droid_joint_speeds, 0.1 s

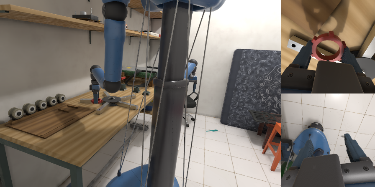R joints 69 -2 115 0 -113 -34, 199 -523 128, 0 0 -100, -57 -82 0, 76. L joints -3 0 102 0 -102 67, 431 201 68, -1 1 -100, 90 -43 -1, 70. Torso joints 720. Base. Camera -716 576 483, 80 -53 -29, -54 -84 5

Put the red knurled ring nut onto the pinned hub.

[0.00, 0.00, 0.01, 0.00, 0.00, 0.00, 0.19, -0.42, 0.22, -0.23, -0.04, 0.03, 1.79, 0.36, 0.000, 0.000, 0.000, 0.00]
